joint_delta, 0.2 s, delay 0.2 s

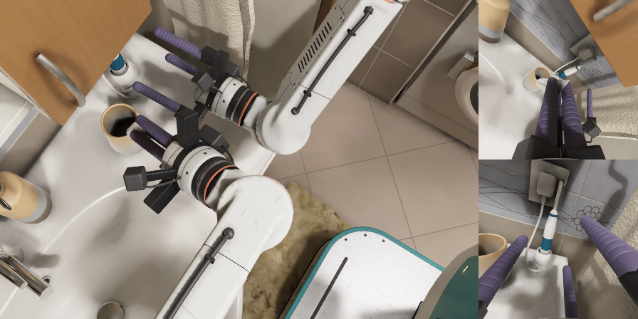R joints 111 29 39 118 -38 97 42, 718 -125 124, 100 3 -2, 3 -45 89, 99. L joints 112 33 72 127 11 89 134, 634 8 212, 88 -13 -46, 33 -53 78, 10. Torso joints 645. Camera 386 134 912, 14 -22 -96, -84 -54 0

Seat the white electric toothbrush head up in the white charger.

R558550455625451575463517 L480487497458482473503490
